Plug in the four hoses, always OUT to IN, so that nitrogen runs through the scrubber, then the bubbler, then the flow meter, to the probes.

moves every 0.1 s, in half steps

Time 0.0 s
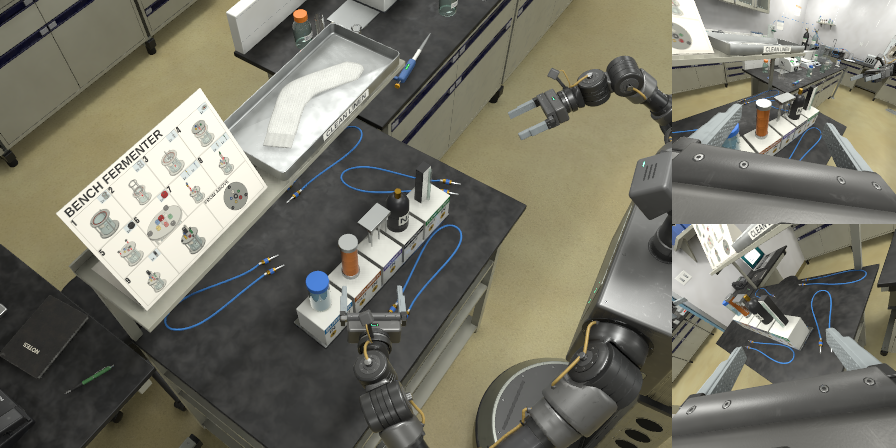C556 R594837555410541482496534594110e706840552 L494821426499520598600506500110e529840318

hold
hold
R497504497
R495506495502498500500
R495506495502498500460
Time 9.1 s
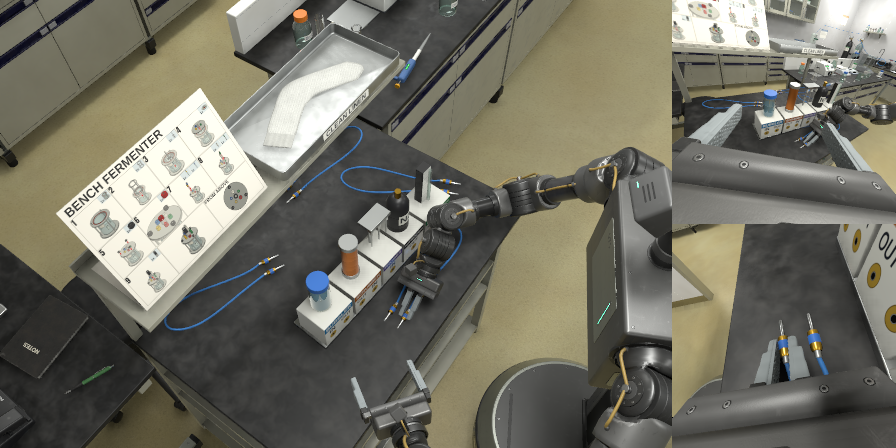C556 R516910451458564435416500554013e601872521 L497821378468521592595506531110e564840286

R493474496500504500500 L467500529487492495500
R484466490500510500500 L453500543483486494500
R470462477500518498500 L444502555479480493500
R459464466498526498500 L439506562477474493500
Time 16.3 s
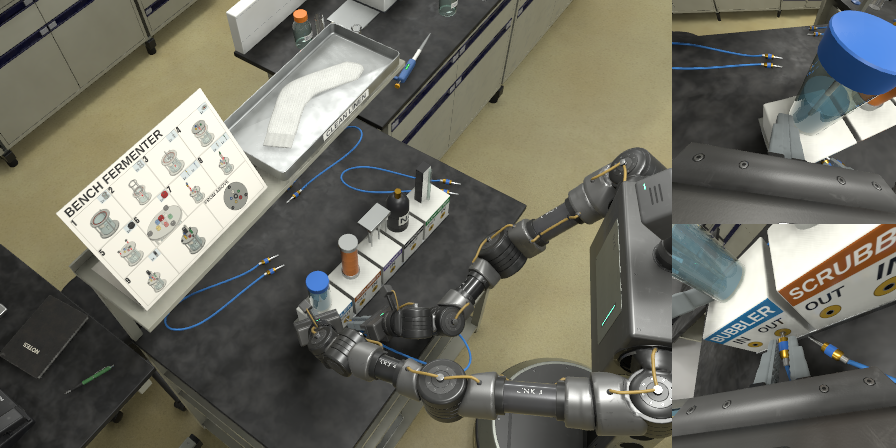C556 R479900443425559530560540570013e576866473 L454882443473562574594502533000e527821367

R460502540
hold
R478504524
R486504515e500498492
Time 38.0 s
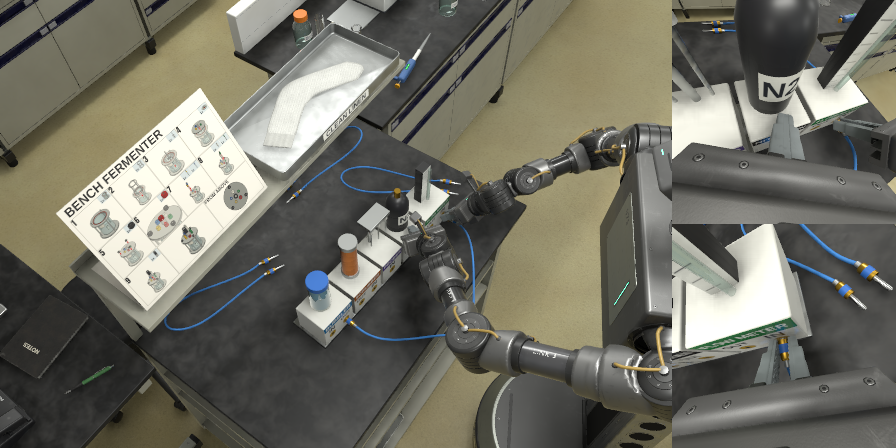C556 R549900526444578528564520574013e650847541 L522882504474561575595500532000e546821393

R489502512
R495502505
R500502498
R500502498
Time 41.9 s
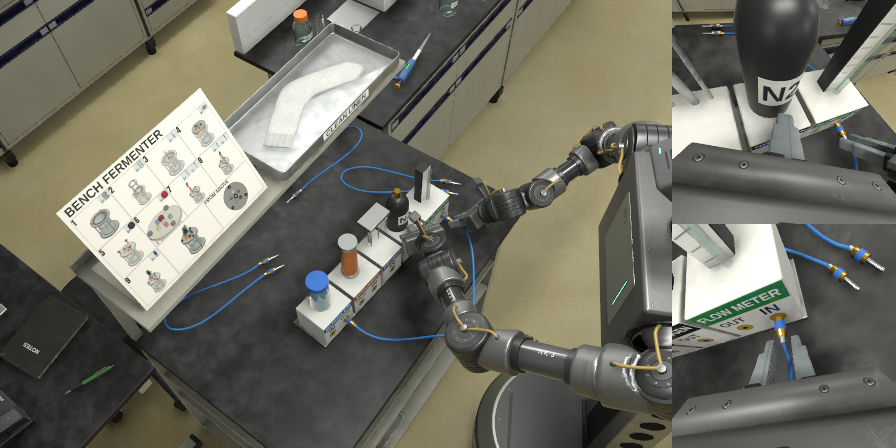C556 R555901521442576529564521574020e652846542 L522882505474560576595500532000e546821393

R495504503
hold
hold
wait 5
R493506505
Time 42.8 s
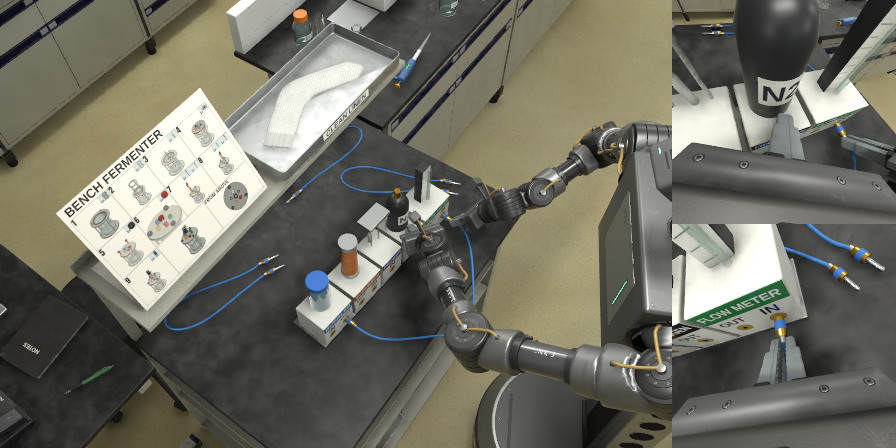C556 R555901521443577529564520574007e652846542 L522882505474560576595500532000e546821393

hold
hold
hold
R485504511500500500500
R477504519
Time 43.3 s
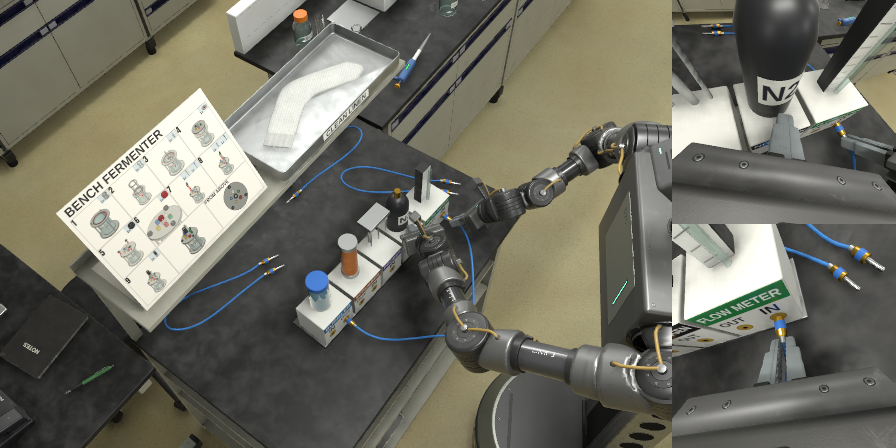C556 R555901521443577529564520574007e652846542 L522882505474560576595500532000e546822393

R471504526
R466504533
R460504538
R460504538
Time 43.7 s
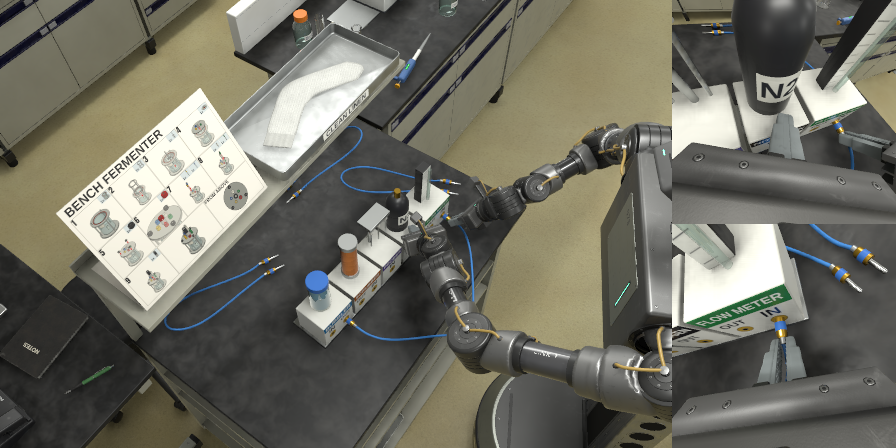C556 R554901522444578527564520574008e652846542 L523882504474560575595500532000e546822393

R463504537
hold
R473504529
R481504520
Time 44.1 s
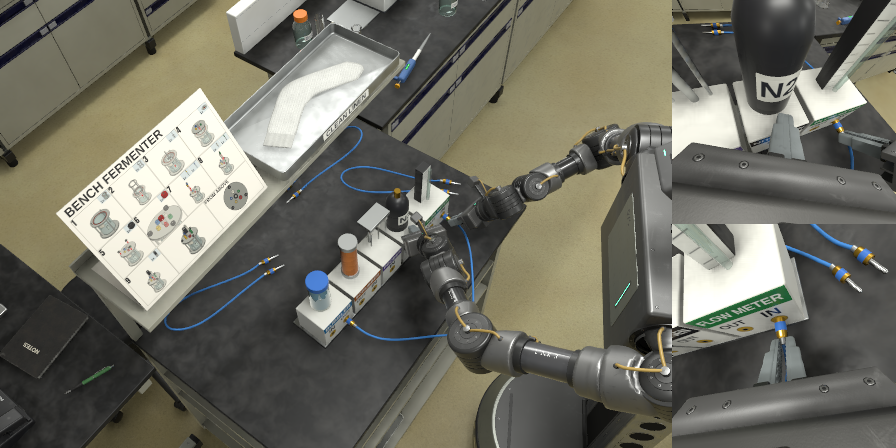C556 R554901522444578527564520574007e652846542 L523882504474560575595500532000e546822393

R490504510
R495504503
R496504501
hold
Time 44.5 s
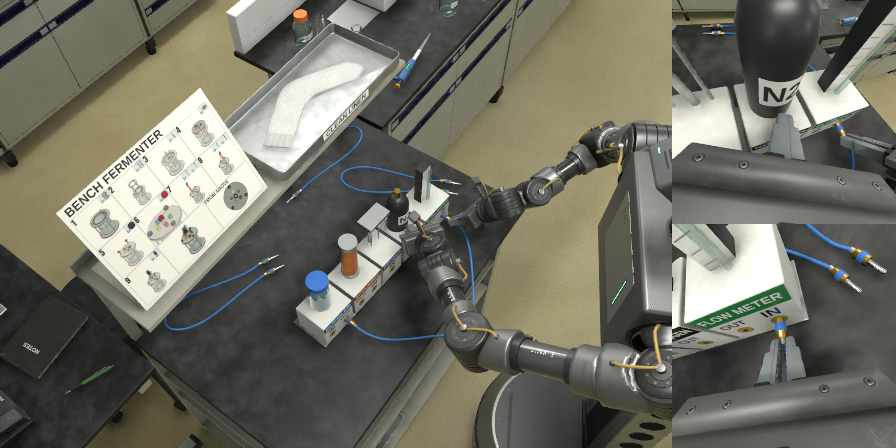C556 R554901522443577529564520574007e651846543 L522882505474560576595500532000e546821393

hold
R496504501500500500524
hold
hold
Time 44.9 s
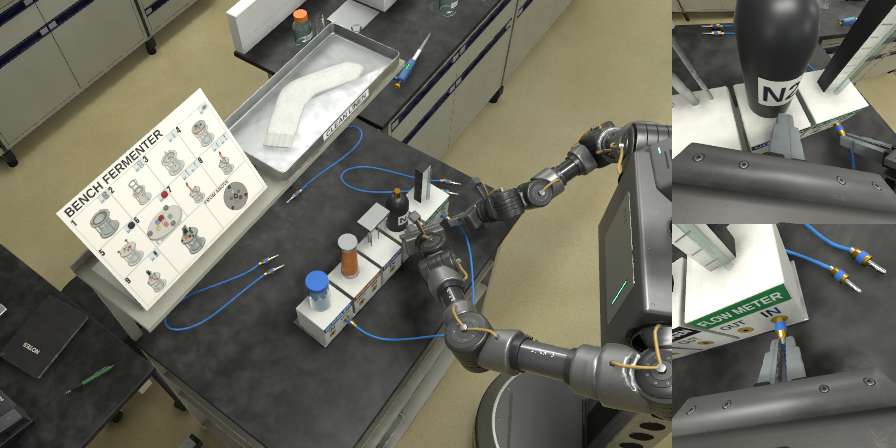C556 R554901522442576529564520574008e651846542 L522882505474560576595500532000e546821393

hold
hold
hold
L495544493
R500496502 L498536491490500498500
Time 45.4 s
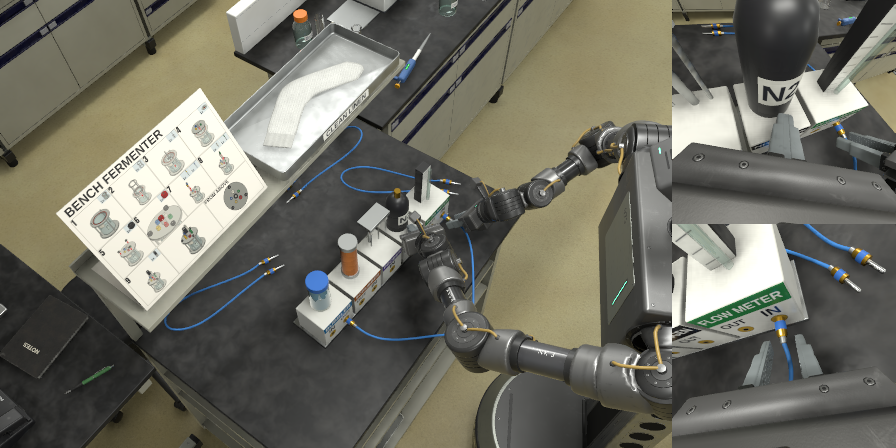C556 R554901521442576529564520574031e652846543 L522882505474560575595500532000e546821393

R505486497 L498526491492500498500
R510472492 L499508487494500499500
R519462490500498500500 L500488484496496499500
R537456492504494501500 L501470469500492498500
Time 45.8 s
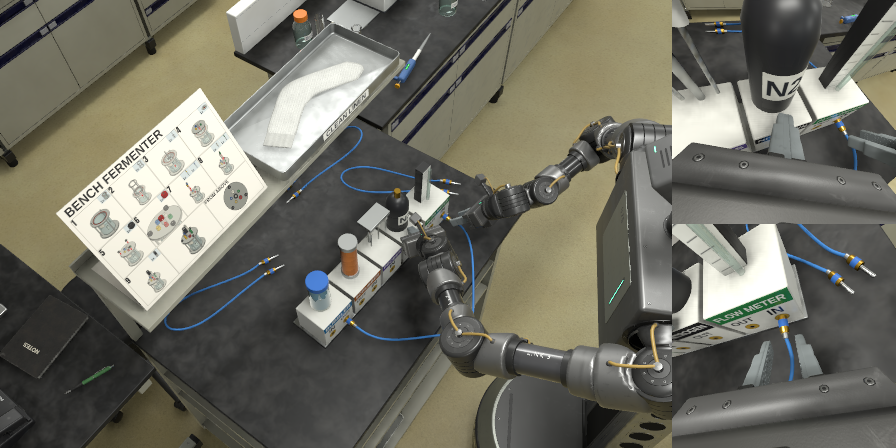C556 R557894520442576529564520574031e653844545 L522881502473561574594500534000e544821390

R557460493506486501509 L503456451502486498500
R580470500507478504500 L504464427500480500500
R595482507511472505500 L503476416498476500500
R606494512513468505500 L500490418498476500500
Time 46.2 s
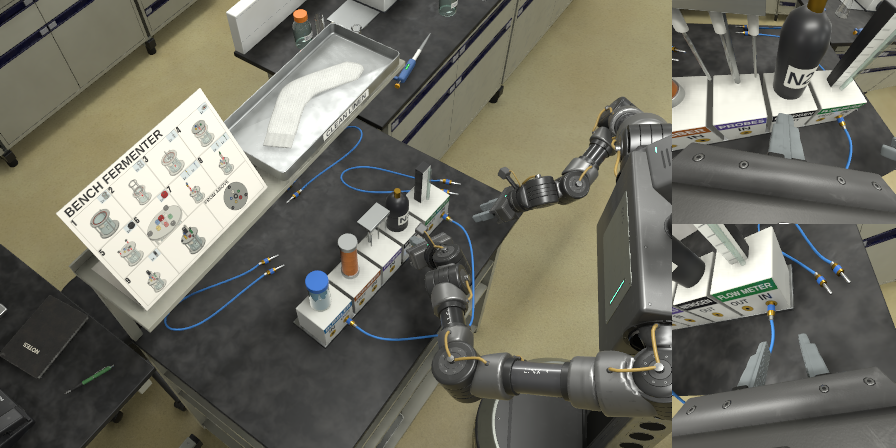C556 R574889520436573523550517585040e663834552 L523874488463561570588500547000e539822377

R610500513513466505500 L500498428498478500500
R613504509511464505500 L500502447498484498500
R614508504511464505500 L500502465500490498500
R617512500513464505500 L498502483
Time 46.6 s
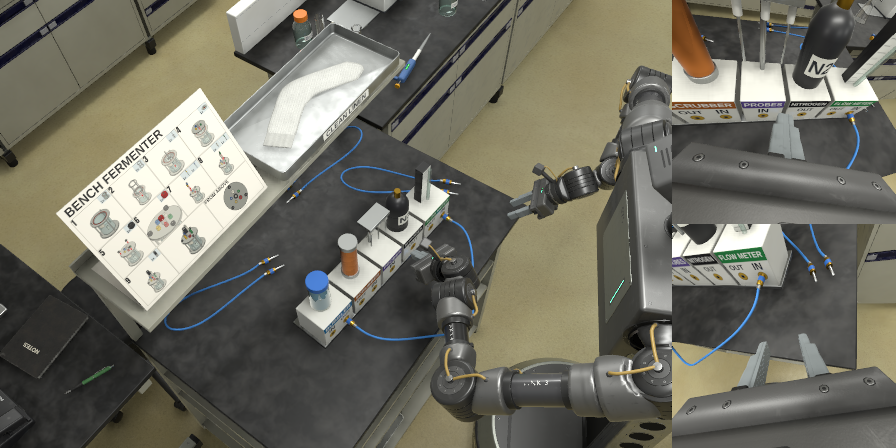C556 R597889522429570512526511596040e676814560 L523874478456562566583499556000e538824367

R617514498513464505500 L499502494500498500500
R616514496511462505500
R616516494511462507500
R614516493511464507500e512474503
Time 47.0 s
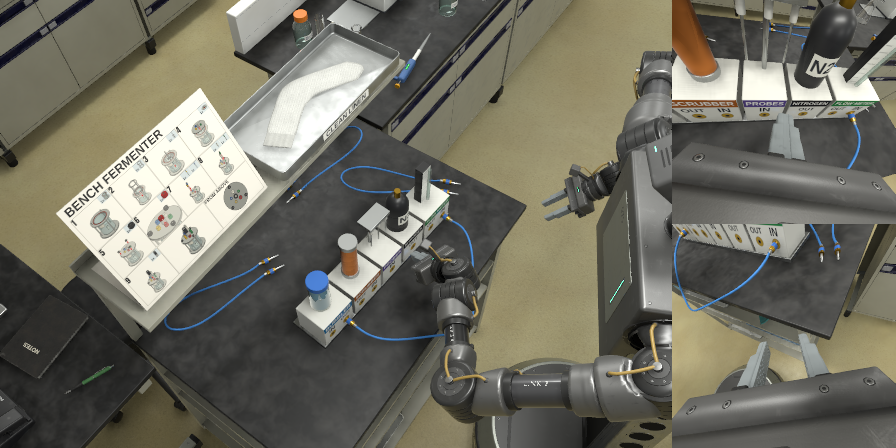C556 R622892521425566498499503600040e680801563 L523874478456562565583499556000e538824367

R617516492511464507500
R615516491511464507500
R617518490509464506500e519504490
R619516492508462508500
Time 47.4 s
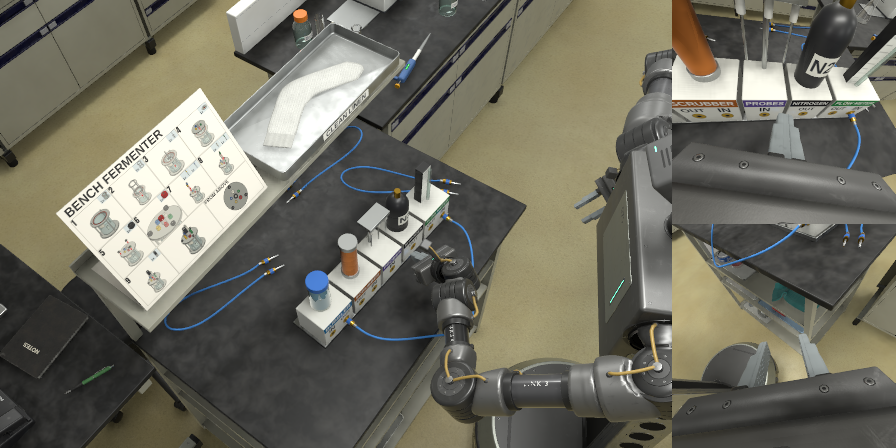C556 R646895520425563483474495596040e684799562 L523874478456562565583499556000e538824367

R612514493508464508500
R606512494508466508500
R590510494506472508500
R564508496503480505500
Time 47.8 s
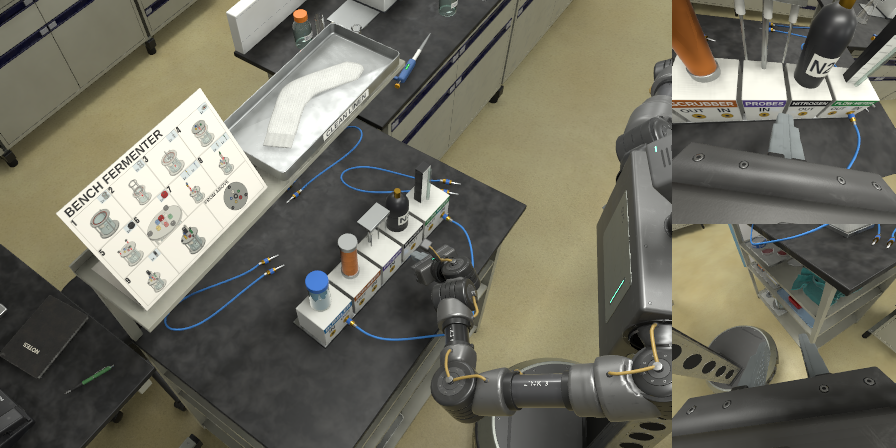C556 R667897519426560469453488588040e690801558 L523874478456562565583499556000e538824367

R541506499502486502500
R520504501
hold
hold
L500500498
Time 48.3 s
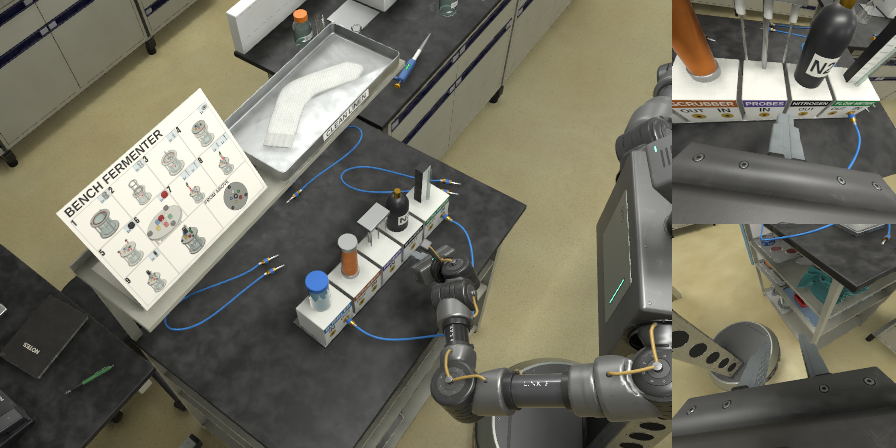C556 R670898519427560466449488585040e692802556 L523874478456562565583499556000e538824367

hold
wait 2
R502498498
R503496497
hold
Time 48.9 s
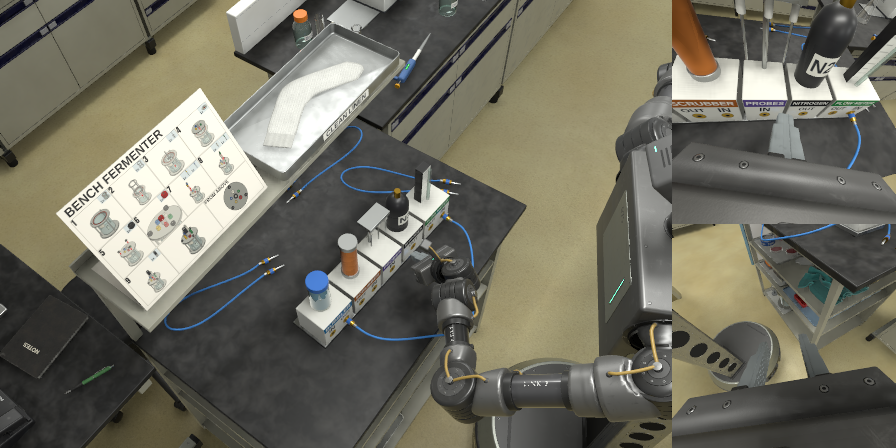C556 R671898519427560466450488585040e692802556 L523874477456562565583499556000e538824367

hold
hold
B503500502
B514500509
B529501520
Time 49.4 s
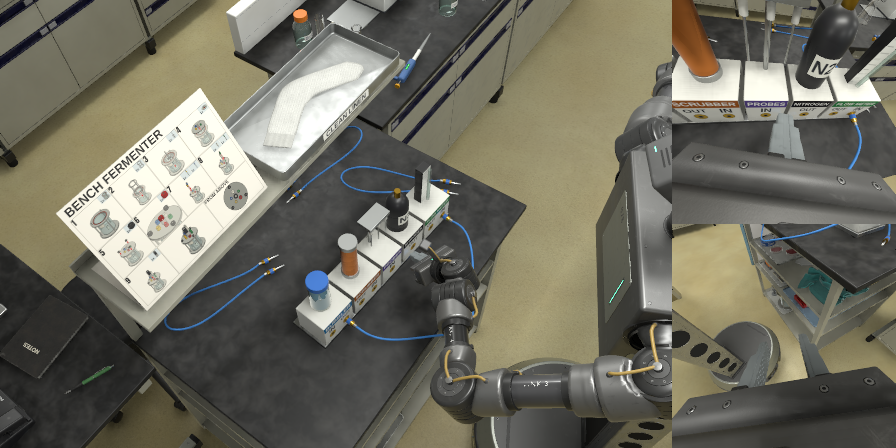C556 R669898519427559465449488585040e689802557 L521873477455561565582500557000e536824366

B544501531
L484508498 B554502537
L488506497 B558502538
B554502536
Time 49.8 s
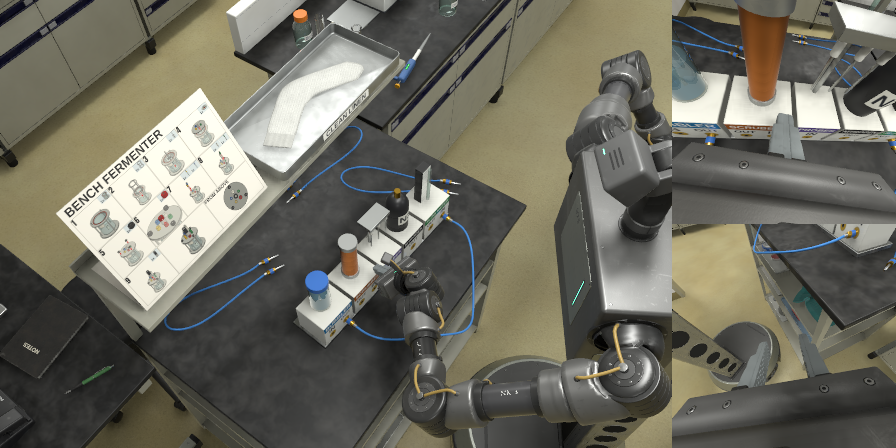C556 R636898524432560458441488580040e654802563 L493874467449562560576499565000e521824358

B543501529
L510494500500500502500 B529501520
B513500510
R508500500 B503500511
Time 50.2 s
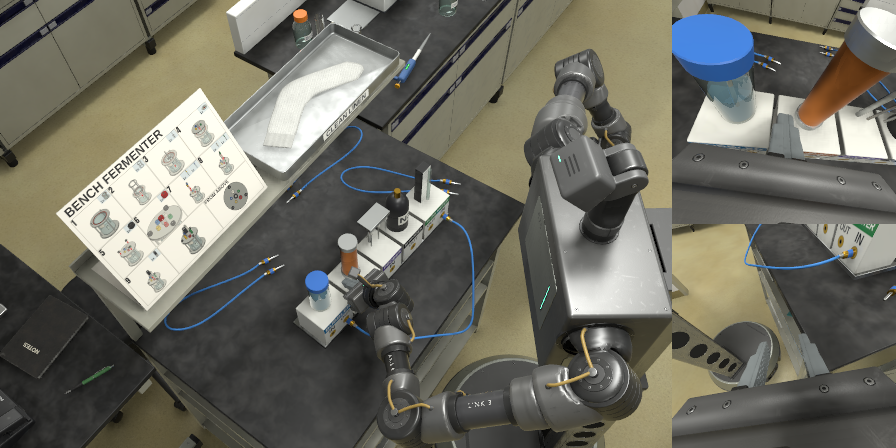C556 R616898525435560454436488576040e632802566 L477875459446562557572499569000e512824353

L508496502 B499500525
L502498498 B499500544
R494498499 L495502495 B500500559
B500500566
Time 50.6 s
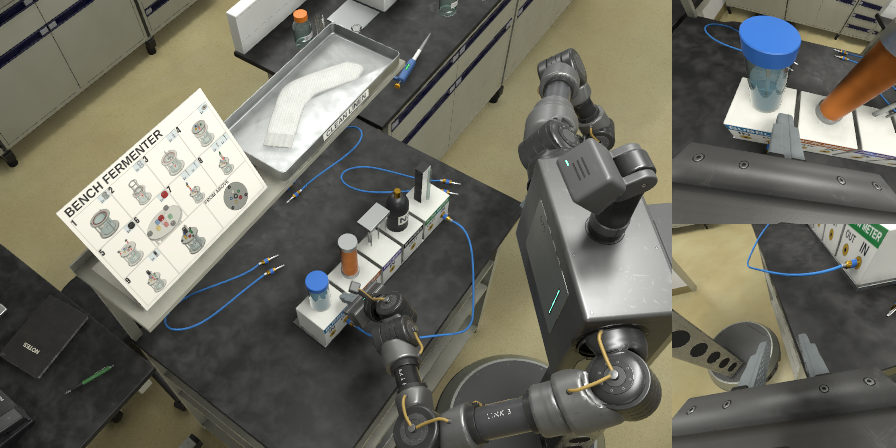C556 R606898525439560447428488568040e616802567 L475874445440562550564500577000e519824342

L497502495 B500500569
B500500564
L506496501 B500500553
B500500538
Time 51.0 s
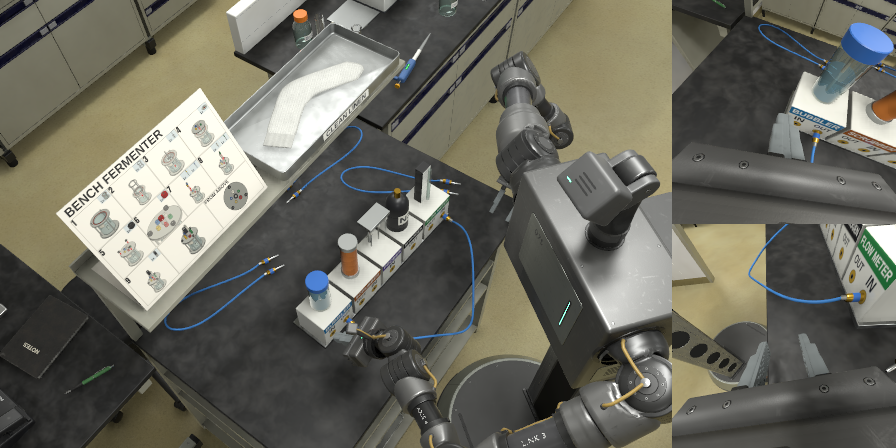C556 R586897522450560437417488554040e588802565 L471874418432562539549500587000e534824326

L500500502 B500500520
L499500504
R502502500
hold
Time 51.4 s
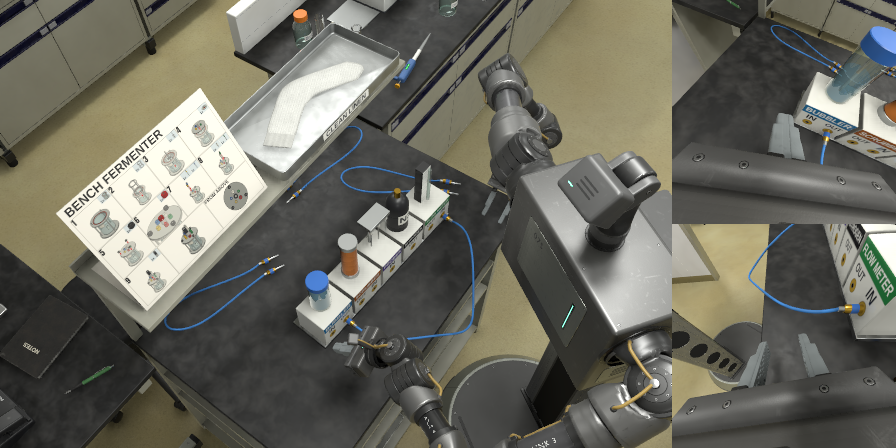C556 R582898521453560435415488551040e583802564 L471874414430562536546500589000e538824324

R502500500
hold
hold
hold
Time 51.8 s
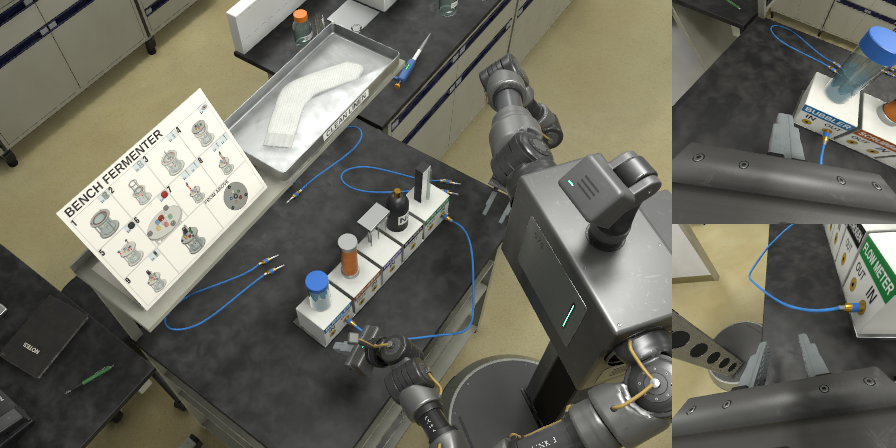C556 R582898521453560435415488551040e583802564 L471874414430562536546500589000e537824324

hold
R492500498500496500500
R482500498498490498500
R467502501497482497500
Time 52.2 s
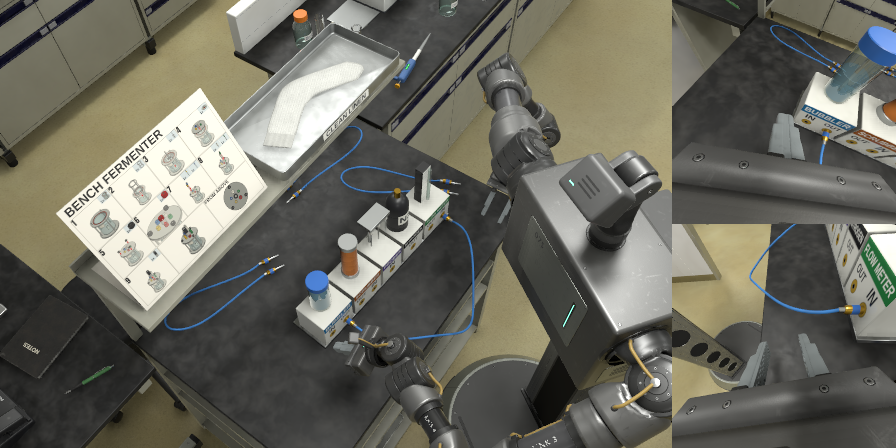C556 R581898521455560434413488548040e581802564 L472874414430562536546500589000e537824324

R457504507497474495500
R450506519499468496500
R451504536501462496500
R460502557504460499500
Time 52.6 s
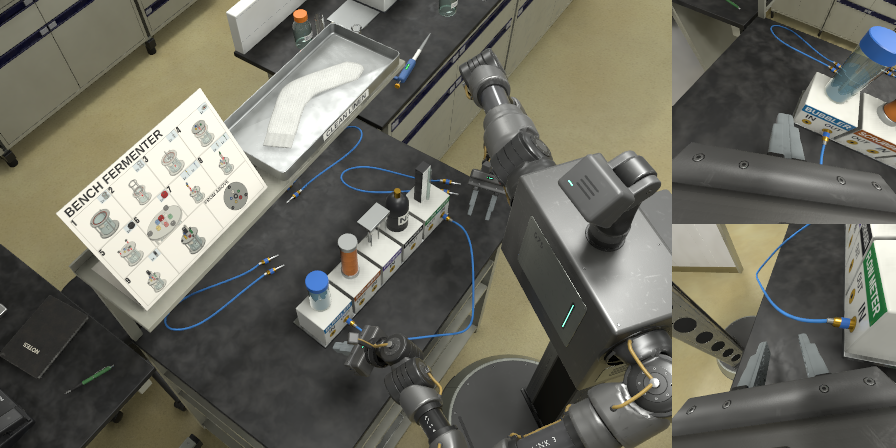C556 R571899524472560425405491529040e568797565 L471874414430562536546500589000e537824324

R473498574507460504500
R486498587509460506500
R493496593509460506500
R497494594509462506500
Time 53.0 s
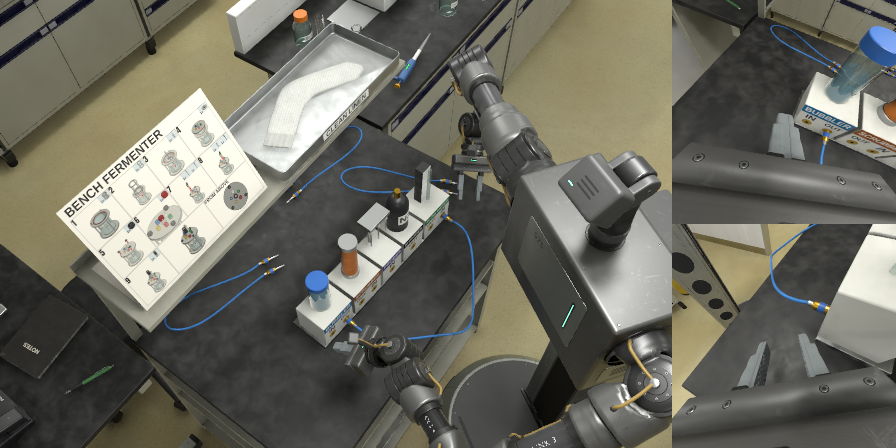C556 R567898541492563423401487500040e562794565 L471874414430562536546500589000e537824324

R498494590507462506500
R494496579506460501500
R489498567504460499500
R484498554503464497500
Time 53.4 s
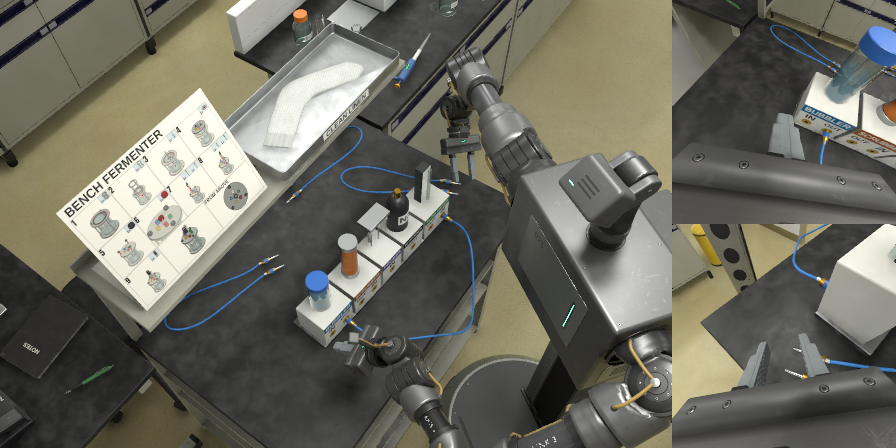C556 R566897558512566426405486472040e559795565 L472874414430562536546500589000e537824324

R483500539503468497500
R481500529501472494500
R483498519501478494500
R484500515501480494500
